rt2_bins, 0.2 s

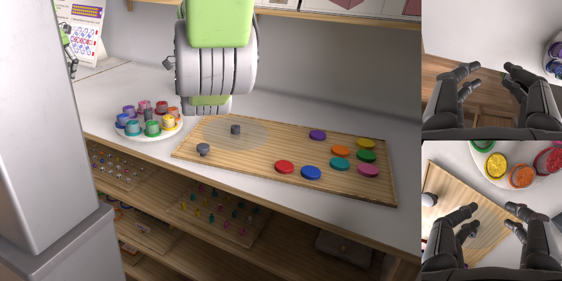R 464 85 885, 0 1 -100, 70 72 1, 47, tips 19 -32 147, 18 32 147, -18 32 146, -18 -32 146. L 328 496 935, 0 0 -100, 23 -97 0, 40, tips 18 28 147, 18 -28 147, -18 -28 146, -18 28 147. Base. Camera -256 -385 1277, 74 43 -52, 51 -86 1

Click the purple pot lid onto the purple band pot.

0 141 95 128 128 128 147 160 128 128 128 128 128 128 128 128 128 128 128 128 128 128 128 128 128 128 174 128 128 128 128 128 128 128 128 128 128 128 128 128 128 128
